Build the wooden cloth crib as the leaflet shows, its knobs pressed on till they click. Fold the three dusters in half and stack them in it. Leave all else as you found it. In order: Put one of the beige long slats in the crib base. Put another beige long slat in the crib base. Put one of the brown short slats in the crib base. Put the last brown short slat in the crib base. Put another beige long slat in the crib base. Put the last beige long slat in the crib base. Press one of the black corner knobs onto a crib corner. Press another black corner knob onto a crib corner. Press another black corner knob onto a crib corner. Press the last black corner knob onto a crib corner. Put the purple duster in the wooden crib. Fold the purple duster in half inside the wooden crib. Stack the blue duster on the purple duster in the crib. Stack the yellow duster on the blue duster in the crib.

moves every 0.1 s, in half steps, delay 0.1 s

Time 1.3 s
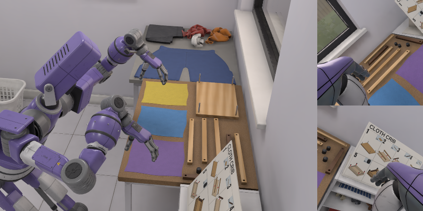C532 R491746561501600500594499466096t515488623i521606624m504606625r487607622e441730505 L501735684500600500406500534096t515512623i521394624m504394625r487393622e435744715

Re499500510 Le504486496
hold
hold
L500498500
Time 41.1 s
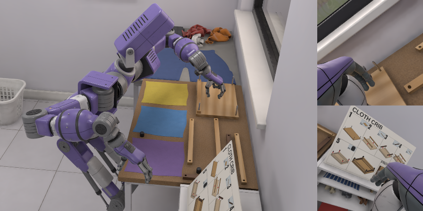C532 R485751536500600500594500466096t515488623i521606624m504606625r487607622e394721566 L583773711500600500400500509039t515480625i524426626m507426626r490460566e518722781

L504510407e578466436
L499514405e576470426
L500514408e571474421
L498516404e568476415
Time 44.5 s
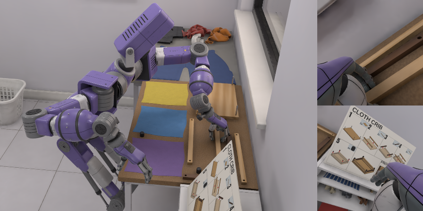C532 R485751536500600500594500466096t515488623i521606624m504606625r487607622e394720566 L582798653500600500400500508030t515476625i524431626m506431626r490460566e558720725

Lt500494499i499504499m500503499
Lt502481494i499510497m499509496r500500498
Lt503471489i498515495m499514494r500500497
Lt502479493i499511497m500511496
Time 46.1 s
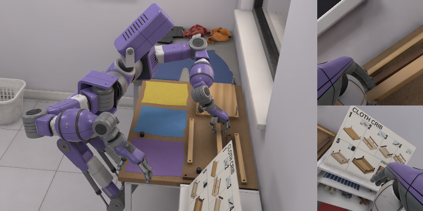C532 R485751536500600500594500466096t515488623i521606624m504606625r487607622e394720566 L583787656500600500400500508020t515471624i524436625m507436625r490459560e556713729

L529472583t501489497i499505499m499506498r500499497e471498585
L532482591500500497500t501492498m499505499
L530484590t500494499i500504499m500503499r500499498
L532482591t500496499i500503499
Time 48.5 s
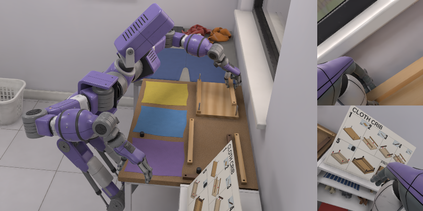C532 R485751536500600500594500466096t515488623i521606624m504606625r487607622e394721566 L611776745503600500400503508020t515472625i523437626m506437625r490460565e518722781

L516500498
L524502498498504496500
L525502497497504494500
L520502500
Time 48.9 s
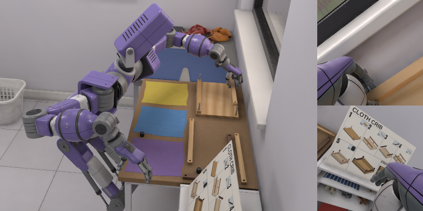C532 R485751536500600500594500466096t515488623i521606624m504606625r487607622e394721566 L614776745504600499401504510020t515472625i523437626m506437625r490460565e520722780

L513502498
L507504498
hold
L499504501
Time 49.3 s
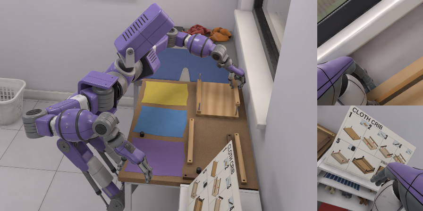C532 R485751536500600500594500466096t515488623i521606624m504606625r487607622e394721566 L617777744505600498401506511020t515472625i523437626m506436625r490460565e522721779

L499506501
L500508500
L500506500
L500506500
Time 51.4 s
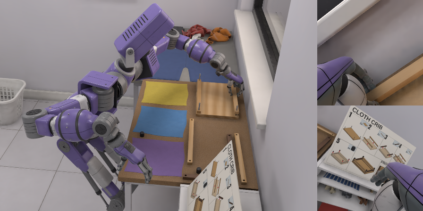C532 R485751536500600500594500466096t515488623i521606624m504606625r487607622e394721566 L617789745506600499401506511020t515472625i523437626m506437625r490460565e524723778

L500516500
L500512500
L500510500
hold
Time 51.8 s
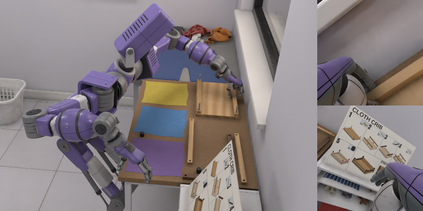C532 R485751536500600500594500466096t515488623i521606624m504606625r487607622e394721566 L617792745506600499401506511020t515472625i523437626m506437625r490460565e524723777

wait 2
Lt500499500i500501500m500501500
Lt500501500i500501500m500501500
Li500499500m500499500
Lt500502500i500498500m500498500
Lt500502500i500497500m500497500
Lt500503500i500496500m500496500
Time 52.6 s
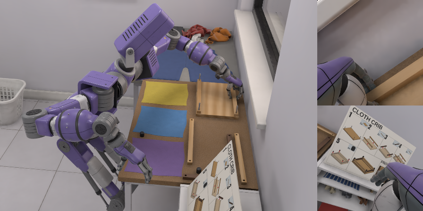C532 R485751536500600500594500466096t515488623i521606624m504606625r487607622e394721566 L617793745506600499401506511023t515473625i523435626m506435626r490460565e525723777

Lt500506500i500492500m500493500r500500501
Lt500505500
hold
Lt500501500
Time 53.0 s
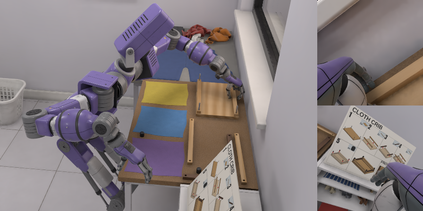C532 R485751536500600500594500466096t515488623i521606624m504606625r487607622e394721566 L617793745506600499401506511035t515479625i523428626m506429626r490460565e525723777

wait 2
L500494500
L500484500
L496472499
L491460497
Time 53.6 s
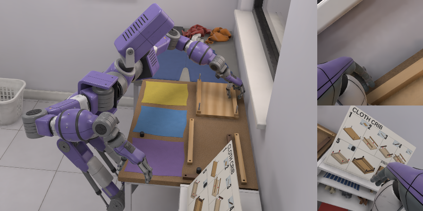C532 R485751536500600500594500466096t515488623i521606624m504606625r487607622e394721566 L617791745506600499401506510037t515479625i523427626m506428626r490460565e524723778

L480454492500500503500
L464454482
L447456474500498506500
L439458472502498507500
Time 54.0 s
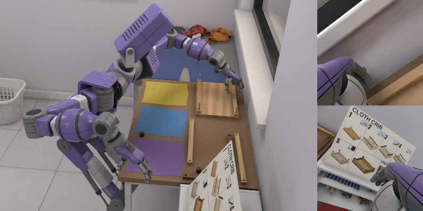C532 R485751536500600500594500466096t515488623i521606624m504606625r487607622e394721566 L613783743505600499401505510037t515479625i523427626m506428626r490460565e520723780

L441462471
L451470476502500504500
L460476481502500504500
L471482486500500506500
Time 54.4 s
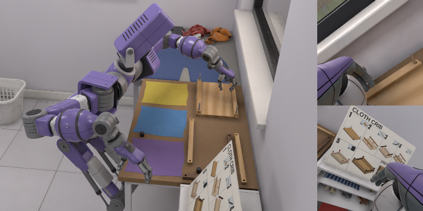C532 R485751536500600500594500466096t515488623i521606624m504606625r487607622e394721566 L601775737502600500400502509037t515479625i523427626m506428626r490460565e514725783

L481488490
hold
hold
hold
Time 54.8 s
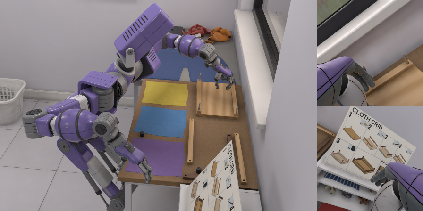C532 R485751536500600500594500466096t515488623i521606624m504606625r487607622e394721566 L596772735500600500400500509037t515479625i523427626m506428626r490460565e512726784

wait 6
Le500502500
Le500502500
Le499502499
Le499500499
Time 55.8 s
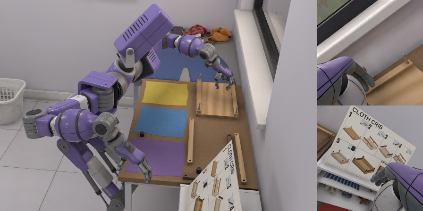C532 R485751536500600500594500466096t515488623i521606624m504606625r487607622e394721566 L597773735500600500400500509037t515479625i523427626m506428626r490460565e513726784

Le499502499
Le499502499
Le499502499
Re501500499 Le503566494
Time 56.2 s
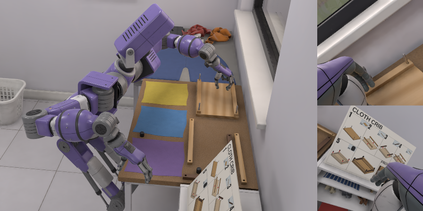C532 R485751536500600500594500466096t515488623i521606624m504606625r487607622e394721565 L597773735500600500400500509037t515479625i523427626m506428626r490460565e512726784

Lt500497500i500503500m500502500e507588487
L501500482t500495499i500504499m500502499e517582483
L503506453t501486497i500508498m500506498r500500499e526558481
L504508429t500498500i500502500m500501500r500500501e539540477
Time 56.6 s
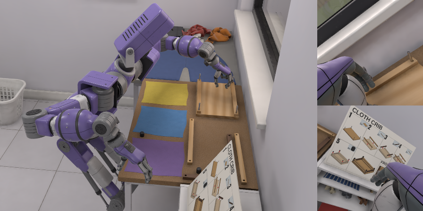C532 R485751536500600500594500466096t515488623i521606624m504606625r487607622e394721565 L596772739500600500400500507033t515477625i523429626m506429625r490460565e511732784

L503504416t501491498i500505499m500504499r500500499
L498504410t500505501i500498501m500499501
L498504407r500500501
L498504398500500500500m500499501r500500501
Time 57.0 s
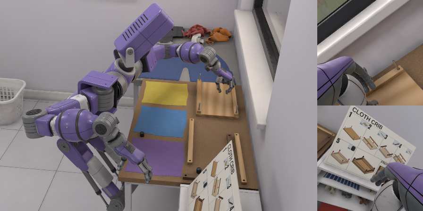C532 R485751536500600500594500466096t515488623i521606624m504606625r487607622e394720565 L596773724500600500400500509020t516469623i523434625m506433624r490460565e519742778

L498504398e562550429
L498504398e558540428
L497506402e554534424
L497508400
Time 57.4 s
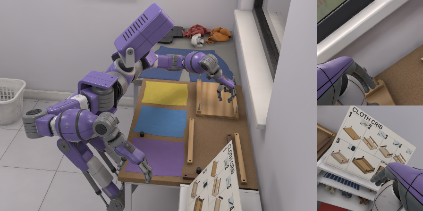C532 R485751536500600500594500466096t515488623i521606624m504606625r487607622e394720565 L596774704500600500400500509028t515474624i523432626m506432625r490460566e532754764

L497510400
L497512400
L497514400
L498516401
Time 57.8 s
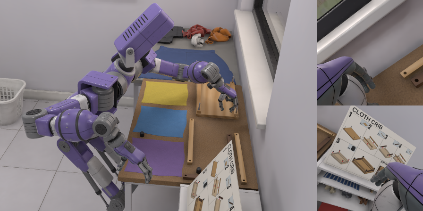C532 R485751536500600500594500466096t515488623i521606624m504606625r487607622e394720565 L595776683500600500400500509028t515475624i523432626m506432625r490460566e541760747

L498518401
L497518400
L498518401e518504418
L498520401
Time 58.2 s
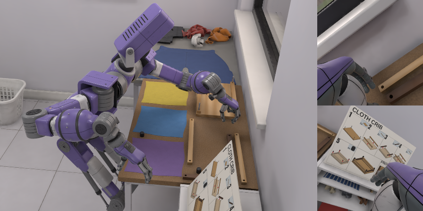C532 R485751536500600500594500466096t515488623i521606624m504606625r487607622e394721565 L595779663499600500400499509028t515475624i523432626m506432625r490460566e546764729

L497524405
L495530415
L497534431
L499530452
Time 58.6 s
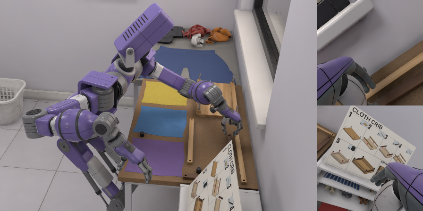C532 R485751536500600500594500466096t515488623i521606624m504606625r487607622e394721565 L594784644499600500400499509028t515475624i523432626m506432625r490460566e548765713

L498524465
L498516479
hold
hold
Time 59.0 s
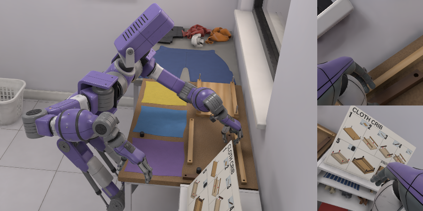C532 R485751536500600500594500466096t515488623i521606624m504606625r487607622e394721565 L594789636499600500400499509028t515475624i523432626m506432625r490460566e547766706

hold
hold
hold
Le513480510
Le524460521
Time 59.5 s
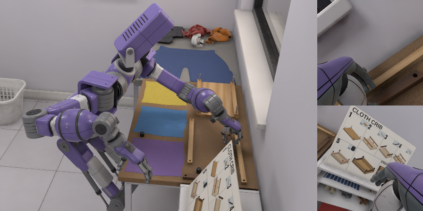C532 R485751536500600500594500466096t515488623i521606624m504606625r487607622e394721566 L594790636500600500400500509028t515475624i523432626m506432625r490460566e547766706

Le530446523
L500500500500500500500e529444522
Le527440518
Le524438515
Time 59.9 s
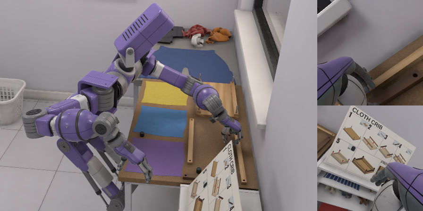C532 R485751536500600500594500466096t515488623i521606624m504606625r487607622e394721566 L594790636500600500400500509028t515475624i523432626m506432625r490460566e552757711

Le520438514
Le516448507
hold
hold
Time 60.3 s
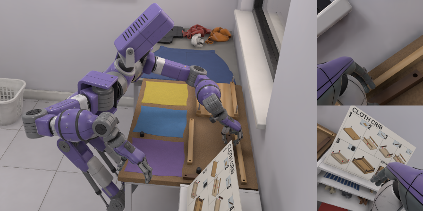C532 R485751536500600500594500466096t515488623i521606624m504606625r487607622e394721566 L594790636500600500400500509028t515475624i523432626m506432625r490460566e556745713

hold
L500502500
L500506500
L500510500
L500514500500502500500
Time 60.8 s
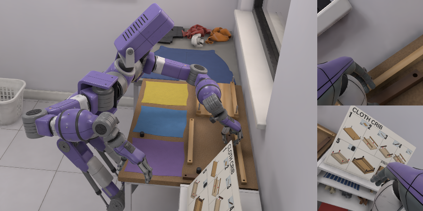C532 R485751536500600500594500466096t515488623i521606624m504606625r487607622e394721565 L594790636500600500400500509028t515475624i523432626m506432625r490460566e557744713

L500516500
L500520500
L500522500
L500522500
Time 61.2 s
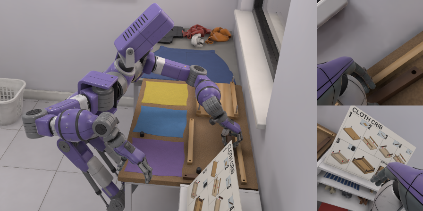C532 R485751536500600500594500466096t515488623i521606624m504606625r487607622e394721565 L594793636500600500401500510028t515475624i523432626m506432625r490460566e556746713

L500518500
L500514500
L500512500
L500514500
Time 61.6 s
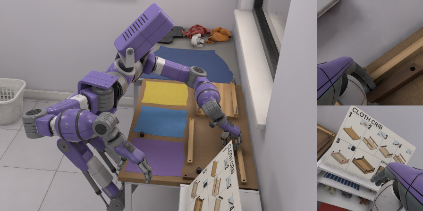C532 R485751536500600500594500466096t515488623i521606624m504606625r487607622e394721565 L594797636500600500401500510027t515475624i523432626m506433625r490460566e556748713

Lm500497501
hold
Lm501495502
Lm501494502
hold
L497508500m501493503
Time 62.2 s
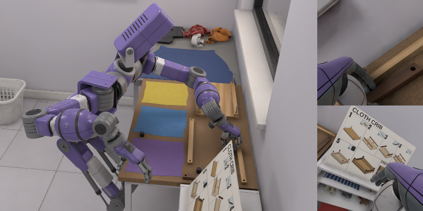C532 R485751536500600500594500466096t515488623i521606624m504606625r487607622e394721565 L594797636501600500401501510026t515475624i523432626m506435624r490460566e555748713

L494508500
L493508502m500493503
L493508502
L493510502
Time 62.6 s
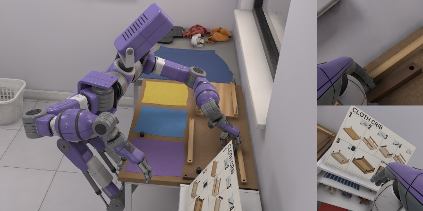C532 R485751536500600500594500466096t515488623i521606624m504606625r487607622e394721566 L593797636501600500401501510028t515475624i523431626m506431626r490460566e555748713

hold
L497510503
Lm500498500
Lm500499500
hold
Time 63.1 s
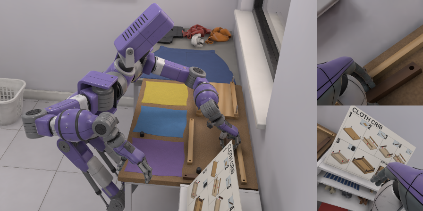C532 R485751536500600500594500466096t515488623i521606624m504606625r487607622e394721565 L592797636501600500401501510030t515475624i523431626m506429626r490460566e555748714

L499508501m500501500
L499504501
L499500501e501492501
L496500502m500502499
L492500503m500503499
L487500502
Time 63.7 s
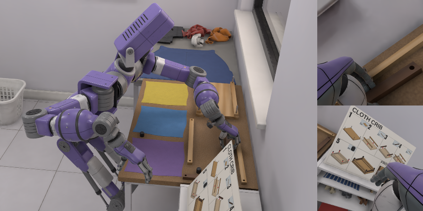C532 R485751536500600500594500466096t515488623i521606624m504606625r487607622e394720566 L591797636500600500401500510029t515475624i523431626m506430626r490460566e556747714

L489500500
L494506500
L497508500
hold
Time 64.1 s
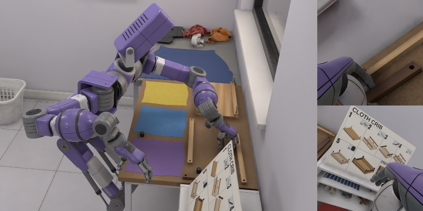C532 R485751536500600500594500466096t515488623i521606624m504606625r487607622e394720566 L590798636500600500401500510028t515475624i523431626m506431625r490460566e555748714

L500502500
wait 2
L501502499t500496500i500505500m500505500
L504502498
Lt500496500m500504500
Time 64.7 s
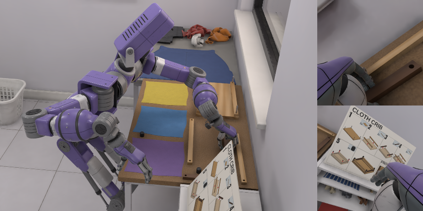C532 R485751536500600500594500466096t515488623i521606624m504606625r487607622e394720566 L590798636500600500401500510025t515473624i523433626m506434625r490460566e555748714

Lt500491498i500507498m500504498r500500499
Lt501481494i499511496m499508496r500500497
Lt501483495i499509497
Lr500500497
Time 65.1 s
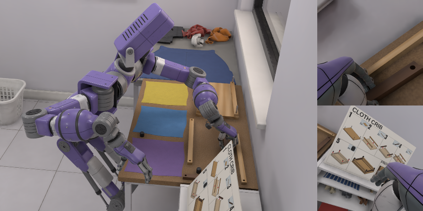C532 R485751536500600500594500466096t515488623i521606624m504606625r487607622e394720566 L590798636500600500401500510017t515469624i524437625m506437624r490460564e555749714

Lm500507498r500500497
Lt502486496
Lt502487496i499507498m500506498r500500497
L500498500t501490497i499505499m500505498r500499497
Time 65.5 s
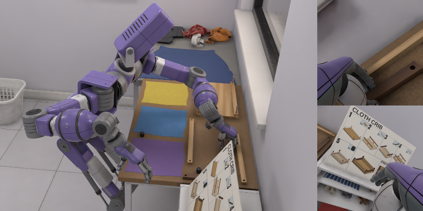C532 R485751536500600500594500466096t515488623i521606624m504606625r487607622e394720566 L590798636500600500401500510017t515469624i524437625m506437625r490460561e555749714

L499486501t501491498m500504499
L497470503t501493498i499504499r500499497
L497450506t501494498m500503499r500499498
L496438513t501495499i500503499m500502499e509470511
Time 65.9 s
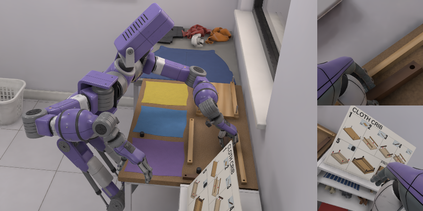C532 R485751536500600500594500466096t515488623i521606624m504606625r487607622e394720566 L590795636500600500401500510018t515470624i523437625m506437625r490459557e556747714

L498434531500494497500t500496499i500502499r500499500e508468527
L498440554500486497500t500495499e505470538
L499456579501476499500t500493498i500503499m500503499e500478555
L501474598500470500500t501491498i499504499m500504499e493486565
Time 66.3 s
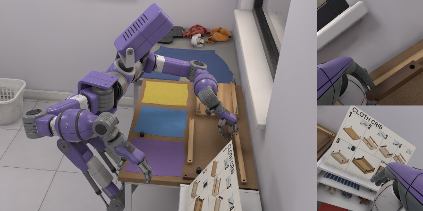C532 R485751536500600500594500466096t515488623i521606624m504606625r487607622e394721565 L589782644502600500400502504019t515470624i524436625m506436625r490458557e557742719

L502482607500466500500t501489497i499505499m500505498
L501484606500466500500i499506499r500499499
L502484607503466500500
R500500500 L502484607503468500500t501491498
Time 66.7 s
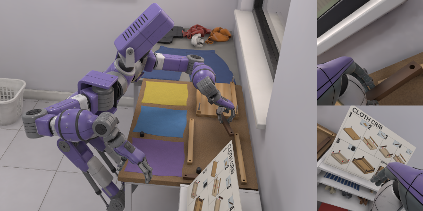C532 R485751536500600500594500466096t515488623i521606624m504606625r487607622e394720566 L589778665502600500402502481018t515469624i523437625m507437625r490457556e555740734

L501484609501466499500t501492498i500505499m499504499e475484570
L499484608501466499500t501493498i500504499m499503499e472482570
L501482609501466499500t501495499i500502499m500502499e469482567
L502484607501468501500t500496499m500502499r500501501e465484566
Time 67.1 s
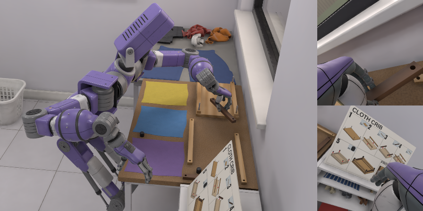C532 R485751536500600500594500466096t515488623i521606624m504606625r487607622e394720566 L590775688503600501409503458018t515470624i524437626m506437625r490457556e549737748

L504488606501468501500t500497500i499501500m500501500r500502503
L505492605500468500500i499502500m500502500
L505496607501466499500t501494498i499503499m500503499
L506498609501466499500t501495499i500503499m500502499
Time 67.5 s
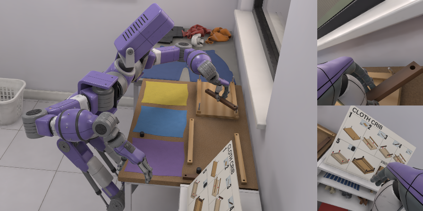C532 R485751536500600500594500466096t515488623i521606624m504606625r487607622e394721565 L590773709503600502421503439019t515471625i523436626m506436625r490458559e541734761

L509502609503468500500m500503499r500500501
L511504607501468501500t500496500
L509504609500468500500t500496499r500500502
L508504607501468499500m500502500
